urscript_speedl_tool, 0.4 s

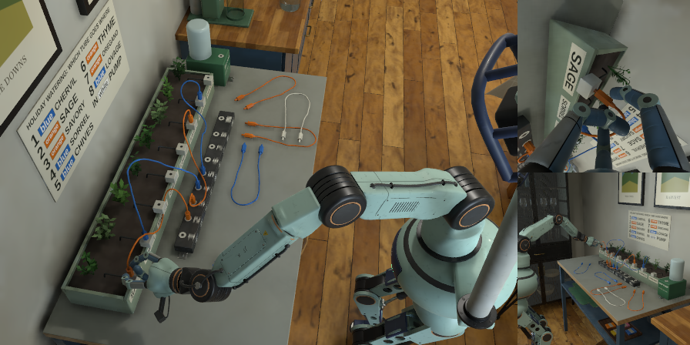R -313 1114 583, -83 43 34, -40 -90 16, 27, tips 0 26 106, 17 9 146, -17 10 146. Base. Camera 2072, 0 77 64, 100 -1 0

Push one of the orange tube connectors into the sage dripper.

speedl(in_tool([0.001, 0.028, 0.000, 0.02, 0.00, -0.01]), a=5)
rq_move(207)
set_thumb([0.000, 0.000, 0.003])
set_index([0.000, 0.000, 0.000])
set_middle([0.000, 0.000, 0.000])
set_base([0.000, 0.000, 0.000])
